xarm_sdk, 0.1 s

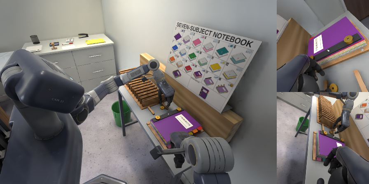R 368 -147 115, 0 0 -100, 46 89 0, 19, tips 17 24 106, 17 70 108, 6 44 74, -10 41 66, -21 39 60. L 556 155 49, 2 0 -100, -21 98 0, 20, tips 15 -23 124, 15 -72 126, 6 -43 74, -10 -40 66, -22 -39 59. Base. Camera 133 -320 594, 37 71 -60, 88 -47 -1
right.set_servo_cartesian([368.3, -146.7, 114.6, -179.9, 0.2, 152.6])
right.set_gripper_position(164)
right.move_thumb(17.2, 23.6, 106.5)
right.move_index(17.3, 70.4, 107.7)
right.move_middle(6.3, 43.8, 73.9)
right.move_ring(-9.8, 40.6, 65.9)
right.move_little(-21.2, 38.7, 59.7)
left.set_servo_cartesian([555.9, 155.1, 48.5, -179.8, 1.2, -167.6])
left.set_gripper_position(177)
left.move_thumb(15.1, -22.6, 124.3)
left.move_index(14.9, -71.6, 125.7)
left.move_middle(6.1, -43.5, 74.1)
left.move_ring(-9.5, -39.9, 66.2)
left.move_little(-21.6, -39.4, 59.5)
base.move(0.0, 0.0, 0.0)

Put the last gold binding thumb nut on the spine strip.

right.set_servo_cartesian([368.4, -147.1, 114.8, -179.9, 0.2, 152.6])
right.set_gripper_position(163)
right.move_thumb(17.2, 23.7, 106.4)
right.move_index(17.2, 70.5, 107.6)
right.move_middle(6.3, 43.8, 74.0)
right.move_little(-20.9, 38.6, 59.7)
left.set_servo_cartesian([553.4, 162.2, 29.8, -179.9, 0.2, -167.9])
left.set_gripper_position(180)
left.move_thumb(15.4, -22.9, 124.3)
left.move_index(14.7, -71.7, 125.7)
left.move_middle(6.5, -43.6, 74.2)
left.move_ring(-9.6, -39.9, 66.2)
left.move_little(-21.5, -39.4, 59.5)
